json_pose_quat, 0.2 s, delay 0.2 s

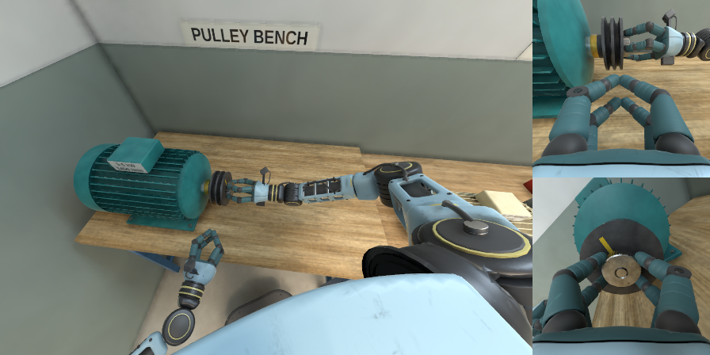R 503 -51 953, 48 88 0, 72 -39 -57, 34, tips 18 -25 130, 19 25 130, -19 27 131, -19 -26 131. L 369 53 925, 85 -52 -10, -52 -85 -1, 0, tips 18 4 130, 19 -9 131, -19 -7 131, -19 6 130. Base. Head -22 52. Camera 122 -28 1484, 57 -23 -79, -38 -93 0
{"right": {"position": [0.503, -0.051, 0.953], "rotation": [0.527, -0.688, -0.162, -0.473], "gripper": 0.034, "thumb": [0.018, -0.025, 0.130], "index": [0.019, 0.025, 0.130], "middle": [-0.019, 0.027, 0.131], "ring": [-0.019, -0.026, 0.131]}, "left": {"position": [0.369, 0.053, 0.925], "rotation": [0.177, 0.713, -0.205, 0.647], "gripper": 0.000, "thumb": [0.018, 0.004, 0.130], "index": [0.019, -0.009, 0.131], "middle": [-0.019, -0.007, 0.131], "ring": [-0.019, 0.006, 0.130]}, "base": [0.000, 0.000, 0.000], "head": [-0.387, 0.907]}

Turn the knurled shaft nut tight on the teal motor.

{"right": {"position": [0.504, -0.050, 0.952], "rotation": [0.532, -0.690, -0.154, -0.467], "gripper": 0.038, "thumb": [0.019, -0.029, 0.130], "index": [0.019, 0.028, 0.130], "middle": [-0.019, 0.030, 0.131], "ring": [-0.019, -0.029, 0.131]}, "left": {"thumb": [0.018, 0.002, 0.130], "index": [0.019, -0.005, 0.129], "middle": [-0.019, -0.003, 0.129], "ring": [-0.019, 0.003, 0.129]}}
